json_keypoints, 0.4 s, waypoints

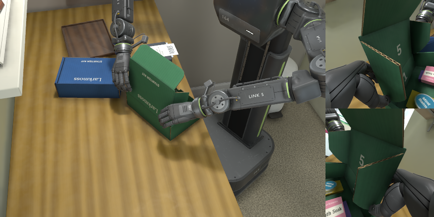R 551 -109 110, 2 43 -90, 81 52 27, 39, tips 11 12 104, 18 64 105, 3 64 105, -11 64 102, -23 65 92. L 547 92 108, 3 -43 -90, -84 48 -26, 37, tips 12 -14 104, 18 -64 106, 4 -63 105, -10 -64 102, -23 -66 92. Base. Camera 1058 618 958, -45 -50 -74, -75 66 1
{"right": {"points": [548.5, -161.6, 218.3, 527.0, -124.8, 102.2, 575.2, -94.2, 118.1], "thumb": [11.4, 12.0, 104.4], "index": [17.6, 64.2, 105.3], "middle": [3.4, 63.5, 105.0], "ring": [-10.6, 63.6, 102.3], "little": [-23.3, 65.2, 91.6]}, "left": {"points": [542.6, 143.2, 216.7, 522.8, 105.5, 100.9, 570.7, 78.5, 115.5], "thumb": [12.0, -14.1, 104.3], "index": [17.7, -63.6, 105.5], "middle": [3.7, -63.5, 105.3], "ring": [-10.3, -64.0, 102.0], "little": [-22.9, -66.2, 91.9]}, "base": [0.0, 0.0, 0.000]}

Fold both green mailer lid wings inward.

{"right": {"points": [585.3, -155.2, 219.7, 565.1, -117.9, 103.9, 611.0, -89.0, 118.9], "thumb": [13.8, 14.9, 104.4], "index": [17.6, 64.4, 105.3], "ring": [-10.5, 64.0, 102.2], "little": [-23.3, 65.6, 91.5]}, "left": {"points": [579.5, 151.5, 218.0, 561.3, 113.3, 102.5, 606.8, 88.2, 116.1], "thumb": [14.5, -17.2, 104.2], "index": [17.6, -63.6, 105.6], "ring": [-10.2, -64.8, 101.7], "little": [-22.7, -66.1, 92.2]}, "base": [0.1, 0.0, 0.000]}
